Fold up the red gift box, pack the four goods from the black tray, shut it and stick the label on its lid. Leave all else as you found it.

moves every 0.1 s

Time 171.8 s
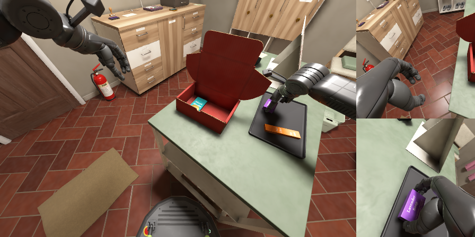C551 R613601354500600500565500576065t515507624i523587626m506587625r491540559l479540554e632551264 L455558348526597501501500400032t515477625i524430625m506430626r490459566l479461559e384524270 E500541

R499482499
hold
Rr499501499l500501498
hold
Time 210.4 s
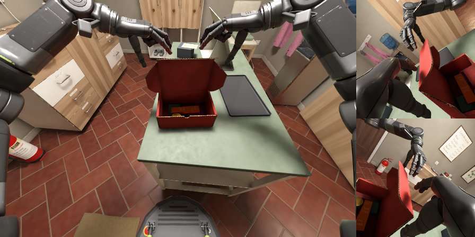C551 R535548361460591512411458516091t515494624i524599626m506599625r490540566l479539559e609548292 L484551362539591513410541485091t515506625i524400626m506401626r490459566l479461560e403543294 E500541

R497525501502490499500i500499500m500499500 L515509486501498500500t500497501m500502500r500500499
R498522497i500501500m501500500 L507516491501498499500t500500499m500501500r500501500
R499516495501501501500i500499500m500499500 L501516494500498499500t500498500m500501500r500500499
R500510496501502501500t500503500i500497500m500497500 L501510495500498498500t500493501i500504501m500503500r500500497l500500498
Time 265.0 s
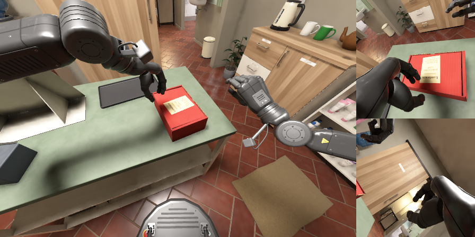C551 R550567344475535590448417518012t515528624i515566625m507543574r490540566l479539559e637549253 L485567332509599495451500413032t515476624i524430625m506430625r490460566l479461560e395530284 E500540

hold
hold
hold
hold
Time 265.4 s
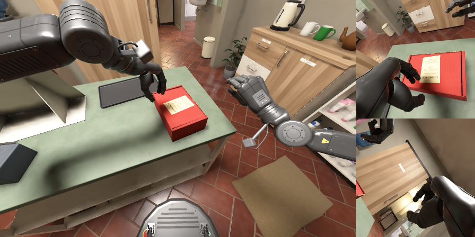C550 R550567344475535590448417518012t515528624i515566625m507543574r490540566l479539559e637550253 L485567332509599495451500413032t515476624i524430625m506430625r490460566l479461560e395530284 E500540

hold
hold
hold
hold
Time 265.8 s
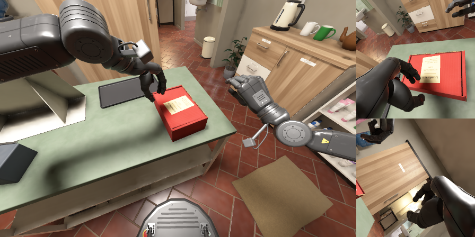C550 R550567344475535590448417518012t515528624i515566625m507543574r490540566l479539559e637549253 L485567332509599495451500413032t515476624i524430625m506430625r490460566l479461560e395530284 E500540

done
